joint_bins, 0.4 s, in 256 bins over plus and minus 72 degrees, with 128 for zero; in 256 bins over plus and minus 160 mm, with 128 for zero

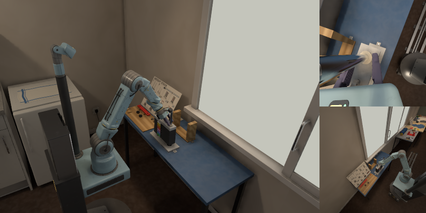R joints 3 26 23 118 -86 63 -68, 540 4 211, 32 -56 -77, -86 -50 0, 41. Torso joints 447. Base. Camera -248 -1043 1108, 48 72 -50, 84 -54 3

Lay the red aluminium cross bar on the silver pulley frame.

124 127 131 105 146 149 101 144 128 128 128 128
